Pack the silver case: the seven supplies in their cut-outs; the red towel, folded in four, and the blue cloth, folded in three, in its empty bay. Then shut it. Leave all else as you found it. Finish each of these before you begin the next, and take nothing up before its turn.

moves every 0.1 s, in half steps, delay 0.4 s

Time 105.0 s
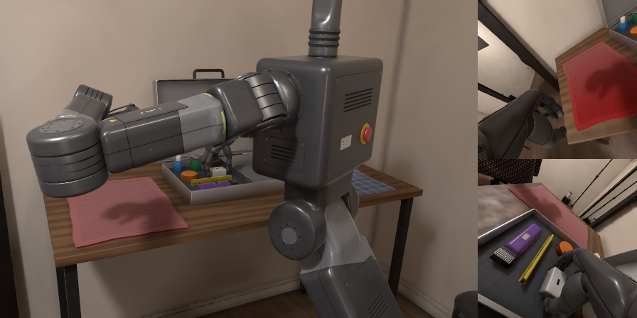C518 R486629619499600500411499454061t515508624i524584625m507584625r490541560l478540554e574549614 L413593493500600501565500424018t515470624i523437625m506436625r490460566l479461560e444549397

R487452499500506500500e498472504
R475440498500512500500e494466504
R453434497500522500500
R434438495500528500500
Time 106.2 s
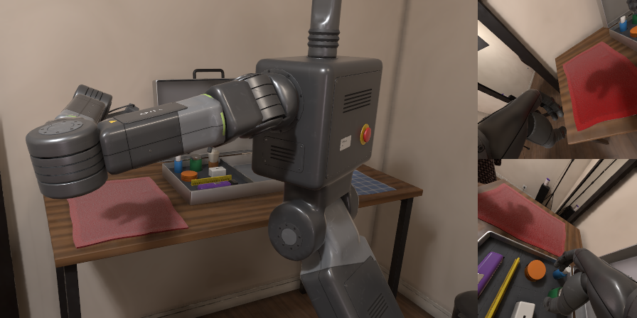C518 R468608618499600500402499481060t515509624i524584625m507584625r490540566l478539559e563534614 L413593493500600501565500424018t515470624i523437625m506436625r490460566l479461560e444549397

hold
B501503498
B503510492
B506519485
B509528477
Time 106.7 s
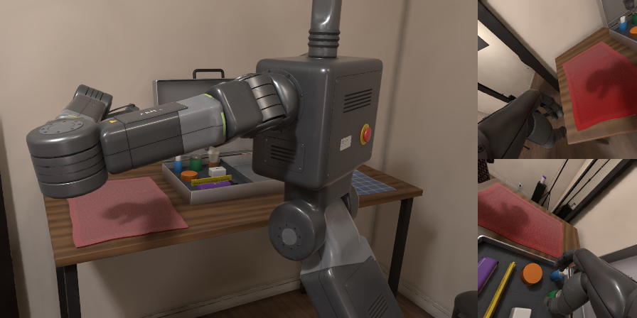C518 R467608618499600500402499483060t515509624i524584625m507584625r490540566l478539559e563534614 L413593493500600501565500424018t515470624i523437625m506436625r490460566l479461560e444549397

B512537471
B515545465
R495498496 B517550460
B519555456
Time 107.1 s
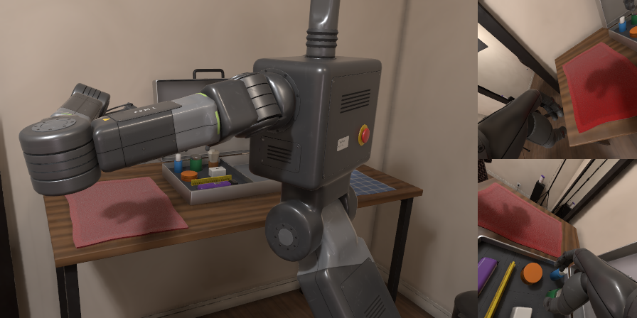C518 R467608618499600500401499486060t515509624i524584625m507584625r490540566l478539559e562534609 L410593495500600500563500422018t515470624i523437625m506436625r490460566l479461560e434549397

B520558453
B520559453
B521559453
B520558453
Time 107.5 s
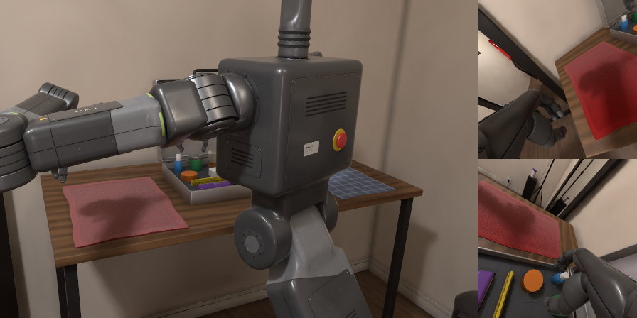C518 R463608613499600500400499497060t515509624i524584625m507584625r490540566l478539559e557534593 L392593497500600501554500416018t515470624i523437625m506436625r490460566l479461560e404549398

B519555456
B517551460
B515545464
B513537469
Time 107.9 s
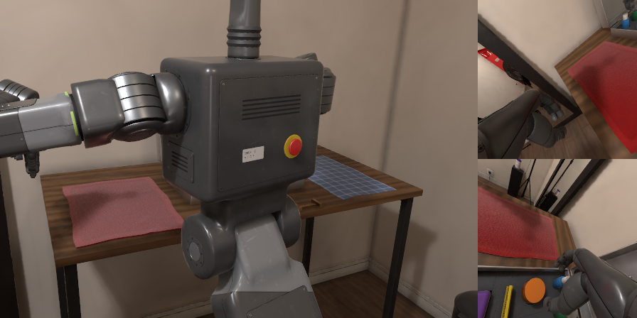C518 R459608609499600500401499511060t515509624i524584625m507584625r490540566l478539559e549534576 L372593505500600501541500409018t515470624i523437625m506436625r490460566l479461560e369549405

B510530476
B507521483
B503512491
hold
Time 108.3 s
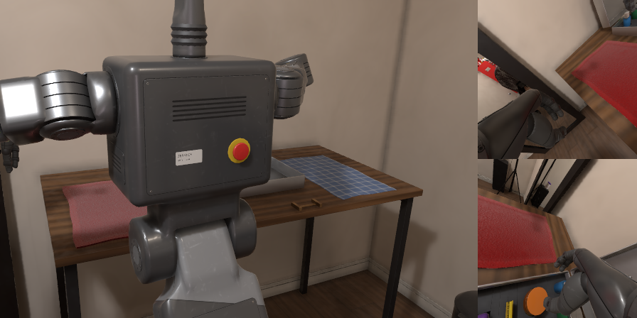C518 R455608606500600500403500523060t515509624i524584625m507584625r490540566l478539559e541534563 L356593513501600500530500404018t515470624i523437625m506436625r490460566l479461560e344549414

hold
hold
hold
hold
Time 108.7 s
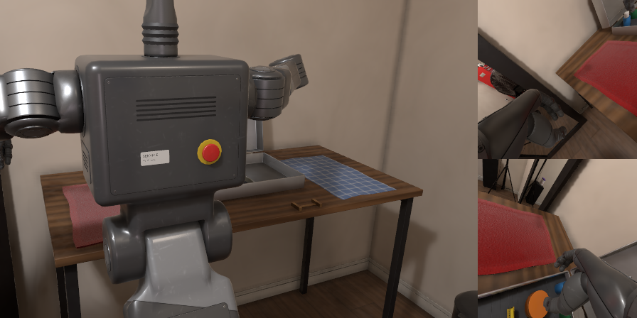C518 R453608606500600500404500527060t515509624i524584625m507584625r490540566l478539559e539534560 L350593517501600500525500403018t515470624i523437625m506436625r490460566l479461560e336549417

hold
hold
hold
hold
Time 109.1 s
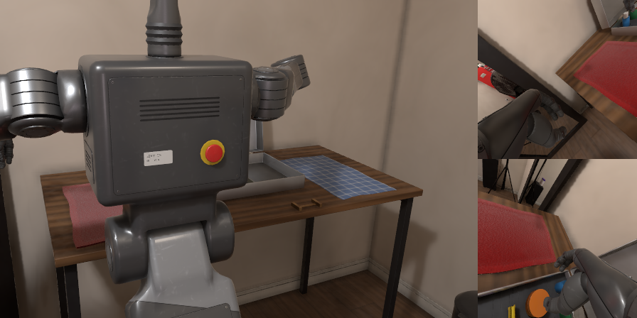C518 R454608606499600500404499527060t515509624i524584625m507584625r490540566l478539559e539534560 L351593517500600500526500403018t515470624i523437625m506436625r490460566l479461560e336549417

hold
hold
R496486500500502500500t500501500 L501486503
R488478503500506500500t500503500i500497500m500497500 L504476511t500501500i500499500
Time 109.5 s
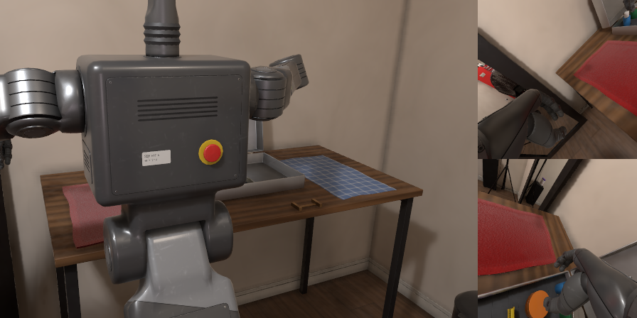C518 R454608605500600500404500527060t515509624i524584625m507584625r490540566l478539559e538534560 L351593517500600500526500403018t515470624i523437625m506436625r490460566l479461560e336549417

R468492512500516500500i500498500m500498500 L507490538500502500500
R449520521500526500500t500508500i499496500m500496499r500500498l501501499 L512516567i500498500m500499500
R434538530500530500500t499504500i500496500m500496500r500500501l501501500 L514536587500504500500t500501500
R431546533500532500500t500502500i500498500m500498500r500500501 L514544596500504500500t500502500i500498500m500498500
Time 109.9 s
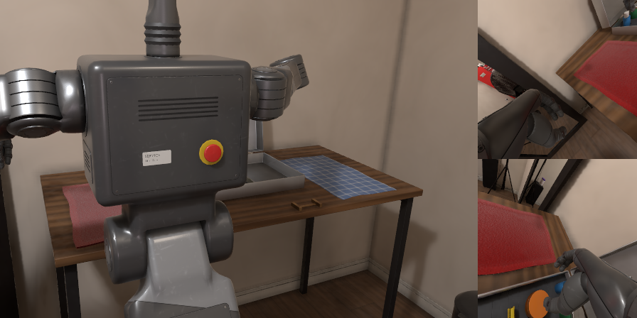C518 R453606606499600500404499528060t515509624i524584625m507584625r490540566l478539559e538533560 L351592517500600500526500403018t515470624i523437625m506436625r490460566l479461560e336549418

R432546529501532498500t500506500i500496500m500496500r500500499l500500499e402508509 L516548597500504500500
R433546527501532498500t500504500i500496500m500496500r499500500l500500501e396510502 L518548596499504502500i500498500m500498500
R432544529501532498500t500504500i500495500m500495500r500500501e397530496 L517548595501504503500t500501500
R435548528500532500500t500504500i500495500m500495500r500500501l500500501e401552491 L516548597501504503500t500502500
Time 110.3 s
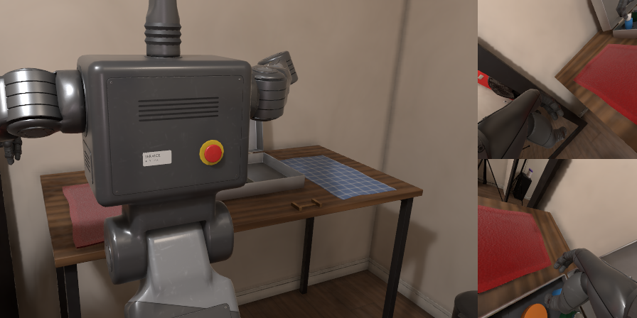C518 R442611611500600500410500544049t515515624i524579625m507579625r490540566l479539559e523534563 L353595531501600500523500403020t515471624i523435626m506436625r490460566l479461560e337557434

R443556525500528500500i500495500m500495500 L516546597502504501500m500499500
R453562521502524501500t500504500i500495500m500496500 L517548595500504500500i500499500m500498500
R471556511502516501500t500503500i500498500m500498500r500500499 L516548597500504500500m500499500
R489542504t500501500i500499500 L517546595502504501500t500501500i500498500m500499500
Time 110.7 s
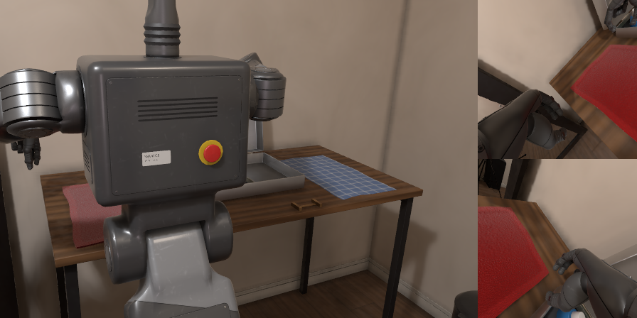C518 R428621617501600499423501563040t515519624i524575625m507574625r490540566l479539560e503539562 L356606551501600499521499402024t515472624i523433626m507433625r490460566l479461560e342564454

R500522500t500504499i500498500m500498500 L518546598502504501500m500499500
Rt499500500i500499500m500499500 L517548593501504503500t500502500
L513556583
Ri500501500m500501500 L509560563502502501500
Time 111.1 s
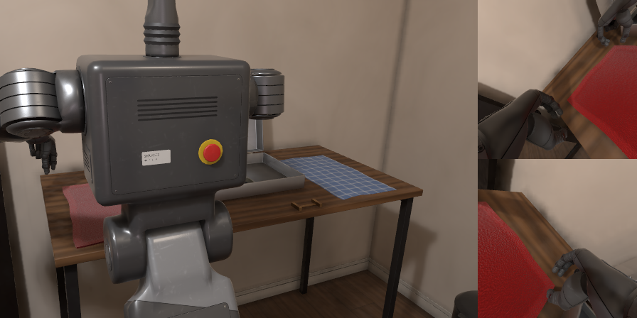C518 R420632620501600499432502574031t516524625i524570625m507570625r490540566l479539560e491551558 L358616571501600498518498402027t515474624i523432626m507432625r490460566l479461560e353568472

L504554535
L501540512
L498520499
hold
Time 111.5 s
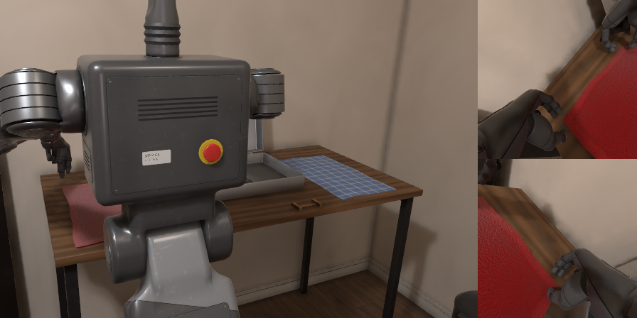C518 R420635621501600499432501574029t515524624i524569625m507569625r490540566l479539560e490552558 L362627589501600498515498401030t515476624i523431626m507431625r490460566l479461560e369569490

hold
hold
hold
hold
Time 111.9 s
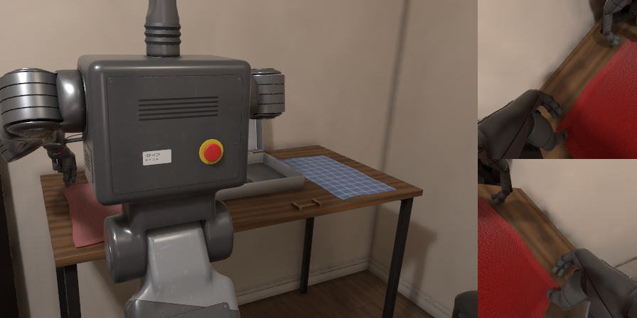C518 R420634621501600499432501574030t515524625i524570625m507570625r490540566l479539560e491552558 L362634593501600498515498401030t515476624i523431626m507431625r490460566l479461560e374570493

Re501510498
R501496494 L501496494
hold
hold
hold
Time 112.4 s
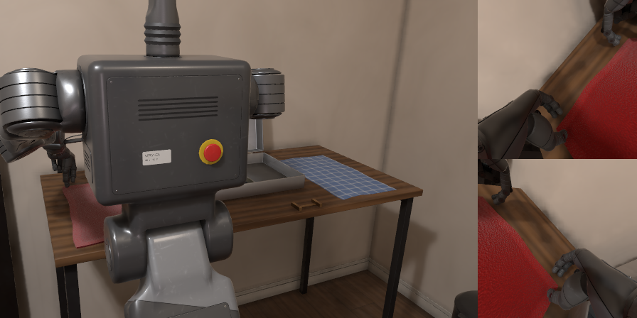C518 R420634620501600499432501574030t515524625i524570625m507570625r490540566l479539560e491552558 L362634593501600498515498401030t515476624i523431626m507431625r490460566l479461560e374570493

R502498496
R502504496 L504502495501500503500
R502510495501502498500 L507510494
R502514495 L504514495
R502512496500500500500 L502514496
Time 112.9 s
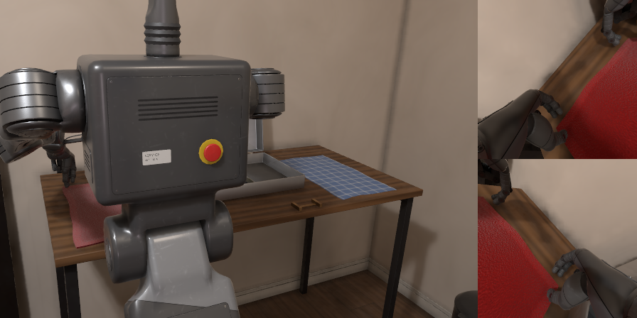C518 R420634620501600499432501574030t515524625i524570625m507570625r490540566l479539560e491552558 L362634592501600498515498401030t515476624i523431626m507431625r490460566l479461560e374570493

R501510498 L502510496
R502508496 L502510496
Rt500501500
Rt500503500i500497500m500498500 L501508498t501497500i500503500m500502500
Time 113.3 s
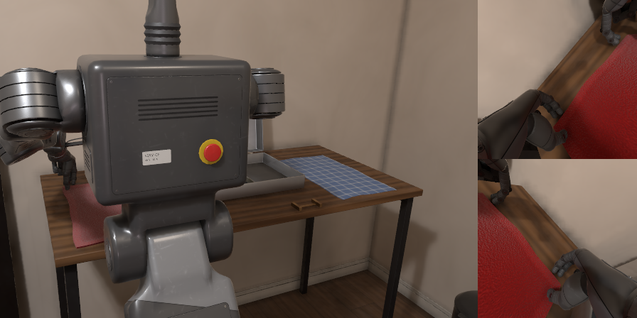C518 R420637620501600499433501574031t515524625i524570625m507570625r490540566l479539560e490554557 L362637592500600499515499401030t515476624i523431626m507431625r490460566l479461560e374571492

R501508498t500505500i500495500m500495500 Lt501495500i500505500m500505500
Ri500495500 Li500506500
Rt500501500i500495500m500495500 Lt501500500i500506500m500505500
Ri500495500m500495500 Li500506500m500505500
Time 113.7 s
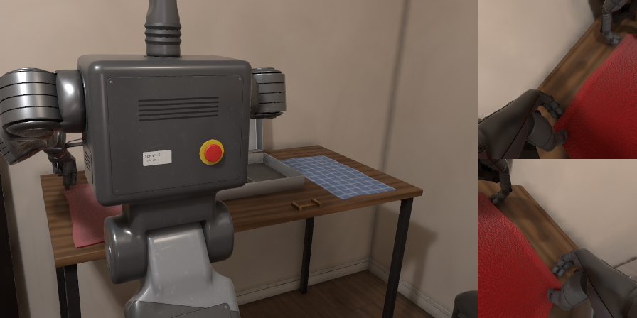C518 R420637620501600499433501574030t515524624i524569625m507569625r490540566l479539560e490555557 L362637592500600499515499401030t514476624i523432626m507431625r490460566l479461560e376571493

Ri500495500m500495500 L501506498i500506500m500505500
Ri500495500m500495500 Li500506500m500505500
Ri500494500m500495500 Li500506499m500505500
R503506497i500494500m500495500 Li500507499m500505500
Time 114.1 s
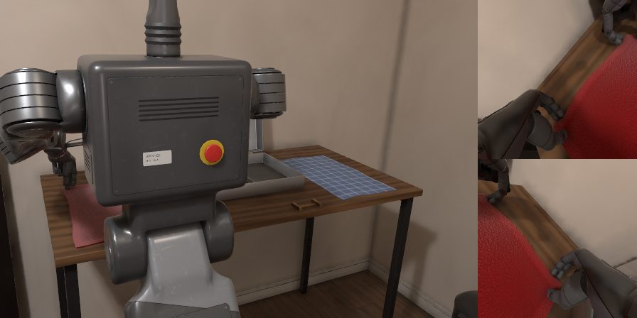C518 R420637620501600499433502574023t515525625i524563626m507563625r490540566l479539560e489555557 L362637592500600499515499401022t514476624i523439626m507438625r490460566l479461560e376571494

Ri500494500m500495500 L500508496i500506500m500505500
Ri500494500m500495500 Lm500505500
R501506498i500493499m500495500 Li500505499m500505500
Ri499494498m500495500 Lm500506500
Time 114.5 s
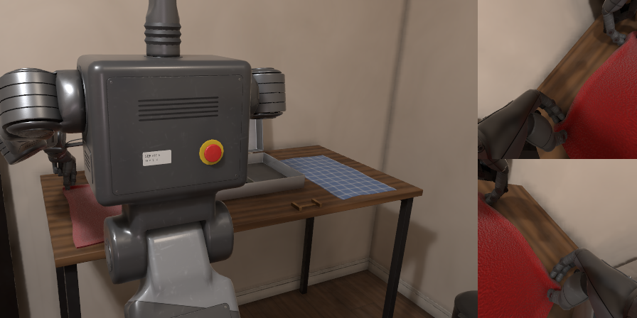C518 R420637620501600499433502574017t515524625i524556626m507556625r490540566l479539560e489555557 L362637592500600499515499401016t514476624i524447625m507444625r490460566l479461560e375571493

Rm500495500 Lt501495500i499503499m500501499
Rt501510498i499497499m499498498l500500499 Lt501488498i498505498m499503497r500500498l500500498
Rt501516497i499496499m499496497r500500497l500500497 Lt502482496i497508497m499506496r500500497l501500497
Rt502520495i498493497m499495496l501500497 Lt502482496r500500497
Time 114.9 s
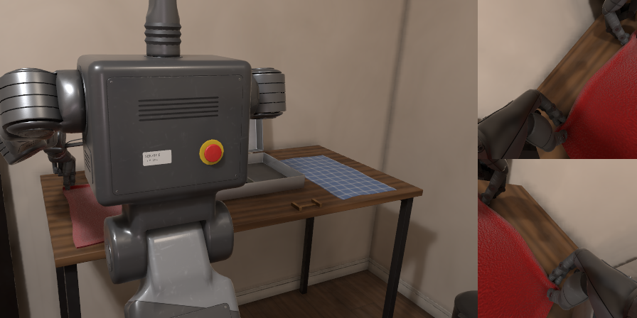C518 R420637620501600499433502574010t515524625i524548625m507550626r490540566l479539560e489555557 L362637592500600499515499401010t514476624i524452625m507450626r490460566l479461560e375571493

Rr500500497 Lt502485496r500500497l501499497
Rt501516496i497493497m500495498r500500497l501501498 L501506498t502485496i498507497m499505498r500500497
Rl501501498 Lt502485496m499506498r500500497l500500498
Rr500500497l500500498 Lt502484496r500500497l500500498
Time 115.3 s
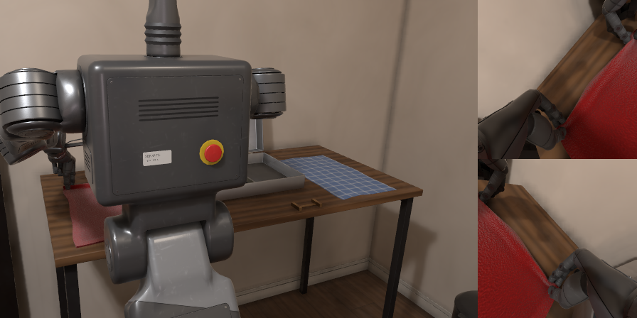C518 R420637620501600499433502574001t515531624i524546624m506547624r490540563l479539557e489555557 L362637592500600499515499401002t514470624i523454624m506453624r490460563l479461557e375571493

Rt501517495m499494497r500500497l500500498 Lm499506497l500500498
R502502496l500500498 L502504496m499507497r500499497l500499498
R502496495r500501498l500501498 L502498495l500499498
R504486491r500501498l500501498 L504488491
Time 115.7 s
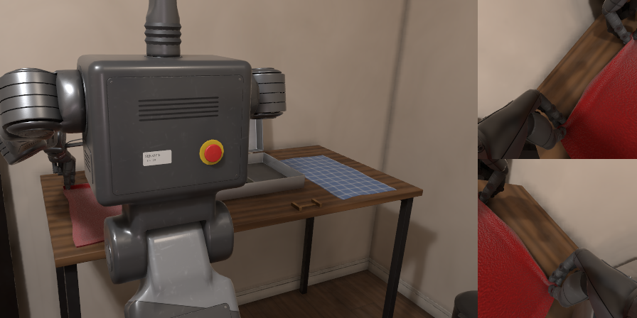C518 R420637620501600499433502574000t516531624i523547624m507547624r490540560l479540555e489555557 L362637592500600499515499401001t515470624i524455624m506454624r490460560l479460554e375571493

R506474487 L506476487501502498500t502484495r499499499l500499499
R507464484r500501499l500501499 L507466484l500499499
R506462481 L509462484r500499499
R507466485r499502499 L508466486r500499499
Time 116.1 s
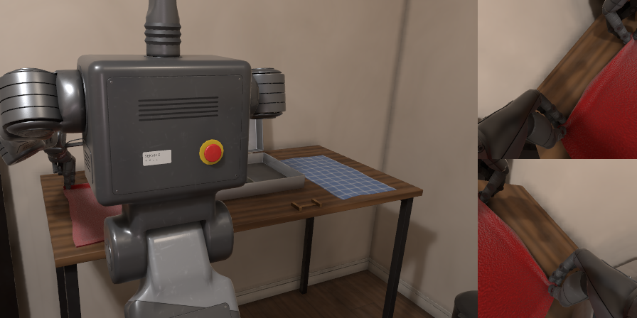C518 R420637619501600499433502574000t516532624i523547625m507547624r490541557l478541552e491553558 L363637591500600498515499401000t515469624i524455624m504454625r490459557l478459552e374571492

R505474489 L507474490
R503484493m498493497 L505484494i497506497
hold
Lr500499500
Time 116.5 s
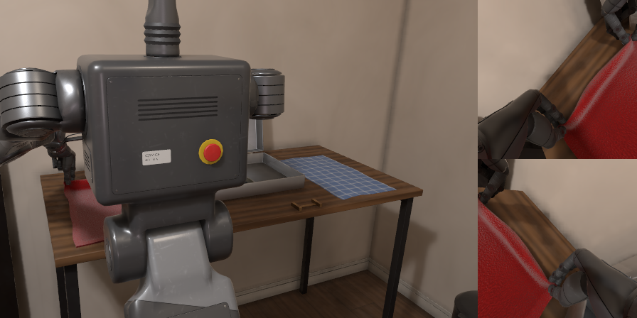C518 R421630617501600499433501574000t516532624i523547625m507547624r490542556l478542551e495546560 L364630589500600499514499401000t515469624i524454624m504454625r490458556l478458551e368571487

R502496496
hold
L502496496
R503490493 L503488493
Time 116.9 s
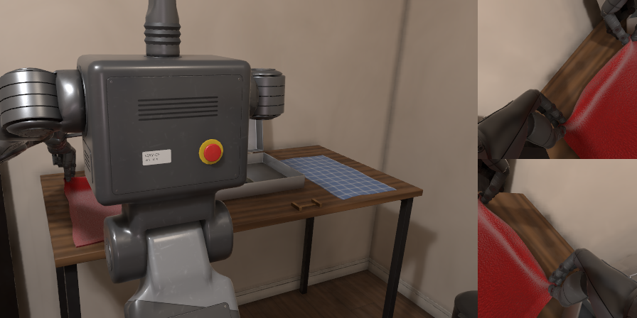C518 R421628616501600499433501574000t516531624i523547624m506546625r490543556l478542551e496544561 L365628588500600499514499401000t515468624i523453624m504454625r490457556l478458551e367571487

R506478487 L506478487
R510462478e525472507 L510462478
R516450465e535460509 L513450466
R522438451e549450509 L521438453
R528430438e560450507 L528432438
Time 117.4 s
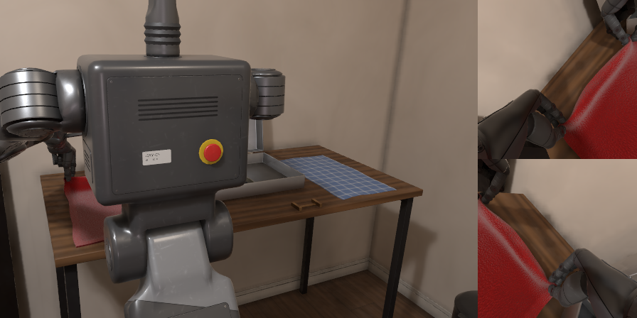C518 R421627616501600499433501574000t516531624i523547624m506546625r490543556l478542551e498542561 L365627588500600499514499401000t515468624i523453624m504454625r490457556l478458551e365571485

R533430427 L533432427
R536438420498500499500 L536440420
R540448415 L539448417
R541456413 L540454415e465490451
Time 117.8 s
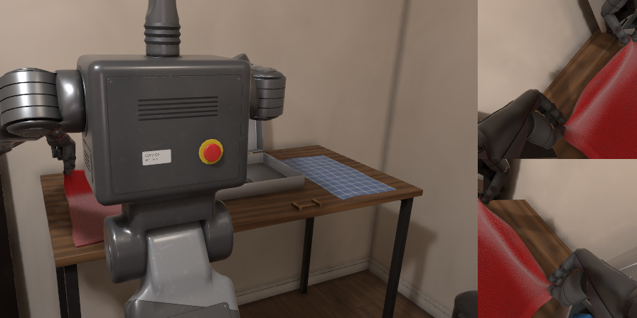C518 R425617608501600499433501574000t516531624i523547624m506546625r490543556l478542551e508532563 L368617581500600499514499401000t515468624i523453624m504454625r490457556l478458551e357569477

R543466410 L543466410e467490450
R543478408 L543478408
R543498408 L544498406
R543518408e535510496 L542516407
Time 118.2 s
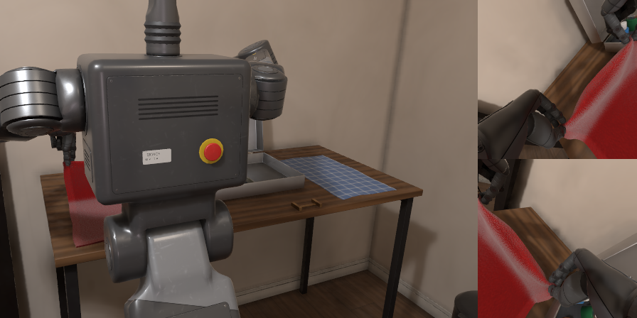C518 R432605593501600499433501574000t516531624i523547624m506546625r490543556l478542551e521524562 L375606565500600500514500401000t515468624i523453624m504454625r490457556l478458551e349568466

R542534411e527520499 L540534411
R539544412e517530501 L540544415
R537550418e512536503 L539548419
R538554420 L537552422
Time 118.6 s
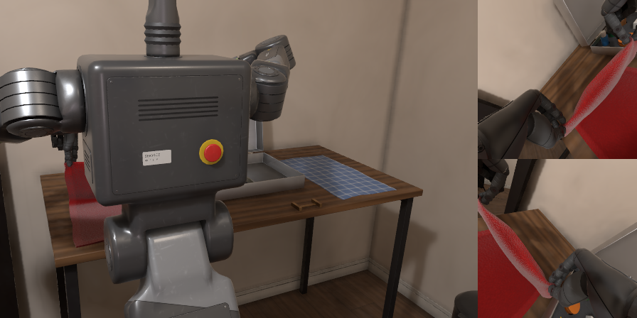C518 R441603574501600499433501574000t516531624i523547624m506546625r490543556l478542551e531523561 L384603547500600500514500401000t515468624i523453624m504454625r490457556l478458551e345569455

R534546430 L534546430
R530542437 L530542437
R527542440e497538503 L529540441
R525544443 L525542443
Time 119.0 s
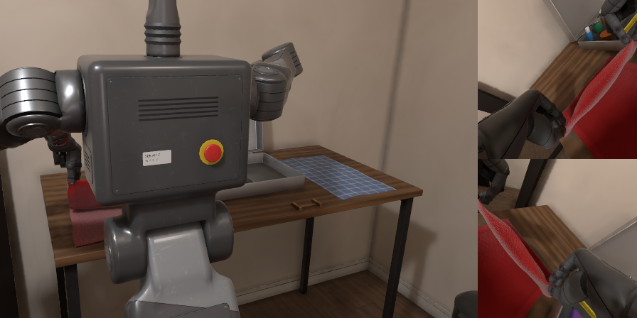C518 R449612557501600499433501574000t516531624i523547624m506546625r490543556l478542551e534530561 L392612530500600499514499401000t515468624i523453624m504454625r490457556l478458551e344573444

R524546445 L525546443
R526546446e510570491 L524546445
R525544450e511570490 L525544450
R521542457 L521540457
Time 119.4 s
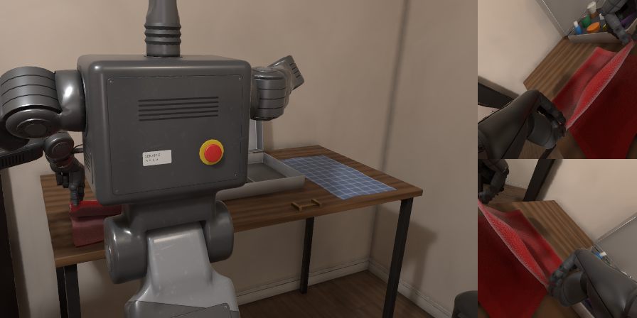C518 R455621545501600499433502574000t516531624i523547624m506546625r490543556l478542551e533539561 L398621517500600499514499401000t515468624i523453624m504454625r490457556l478458551e345577436

R516532470 L517532468e506508483
R510522478 L510522478
R505510489 L505510489
hold
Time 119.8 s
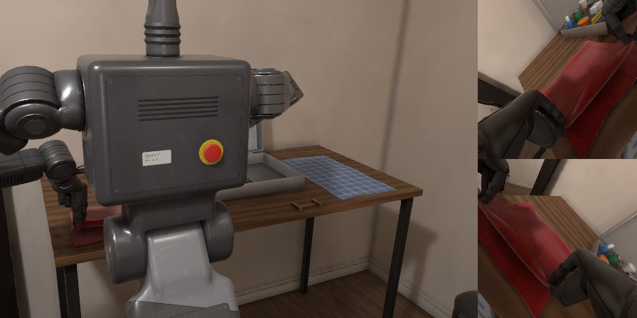C518 R459630534501600499433502574000t516531624i523547624m506546625r490543556l478542551e534552560 L403630506500600499514499401000t515468624i523453624m504454625r490457556l478458551e347581429

L500500500
hold
hold
hold
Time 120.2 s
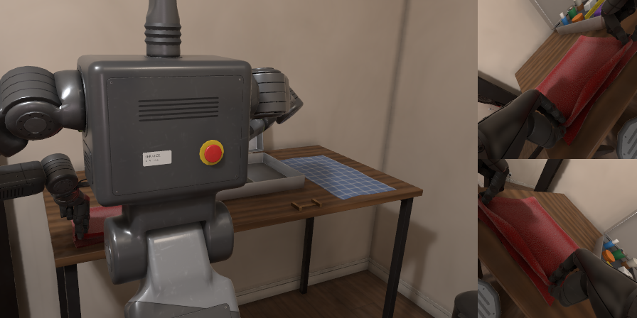C518 R461634530501600499433502574000t516531624i523547625m506546625r490543556l478542551e534555559 L404634503500600499514499401000t515468624i523453624m504454625r490457556l478458551e347581427

hold
R500500504 L499500502
hold
L499500502
hold
R500500500
hold
Rt501515495i499494497m499496497 Lt501486496i499506498m501505497
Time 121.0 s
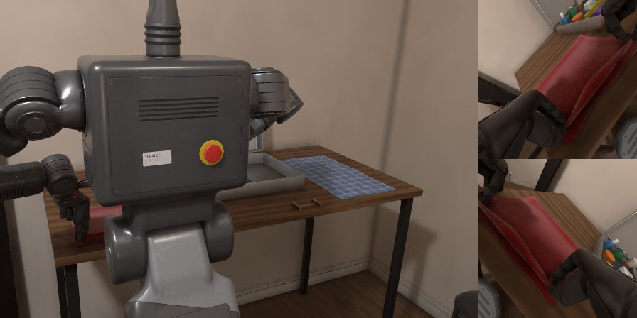C518 R461634531501600499433502574000t516531624i523547624m506546625r490543556l478542551e534555559 L404635503500600499514499401000t515468624i523453624m504454625r490457556l478458551e347581427

Rt500508497i500503500m500505499r500500503l501498502 Lt501493498i501497500m501496499r500502503l501501503
Rt499499500i501514502m500516501r501497505l501498506 Lt500501500i501485501m502484500r500502507l501502507
Rt499495501i500518501m500518501r500498509l501498507 Lt499505501i500482502m501483501r500502506l500502505
Rt499492501i500516500m500516501 Lt499508501i500484500m501483501
Rt500495500m500508500r500500504l500499503 Lt500505501i499492500m500492501r500500502l500500502
Rt500498500i500503500m500502500r500500502 Lm500497500r500500502
